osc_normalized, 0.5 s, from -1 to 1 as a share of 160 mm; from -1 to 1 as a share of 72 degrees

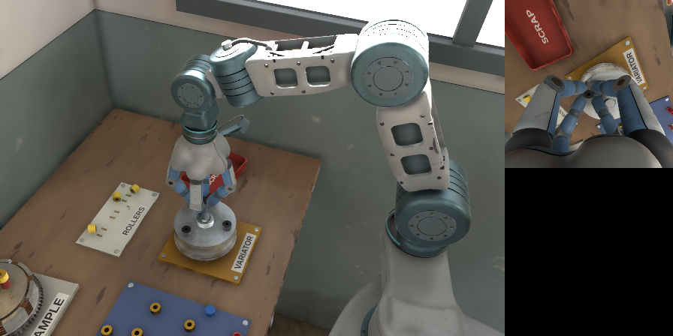R 503 -47 92, 0 0 -100, -44 90 0, 21, tips 0 -20 157, 20 0 157, 0 20 157, -20 0 157. Camera 130 449 764, 34 -64 -69, -86 -52 5

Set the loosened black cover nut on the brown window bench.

[-0.001, 0.000, -0.008, -0.002, -0.002, -0.338, 0.72, 0.000, -0.006, -0.002, 0.007, 0.000, -0.001, 0.000, 0.000, 0.000, -0.002, 0.000, 0.007]
